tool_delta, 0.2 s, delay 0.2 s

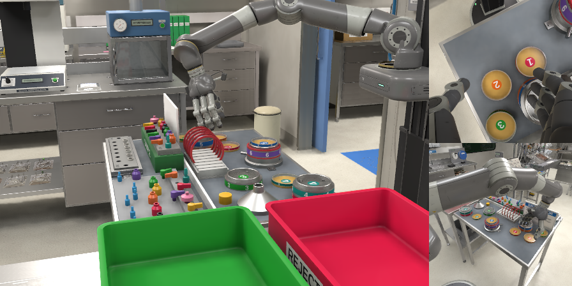R -1 454 1734, 36 93 -7, -26 3 -97, 120, tips 0 -72 176, 30 70 178, 0 70 178, -30 69 178. Base. Camera 539, 0 30 95, 100 1 0

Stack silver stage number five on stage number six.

R504524468500490495501t500500500i500500500m500500500r500500501
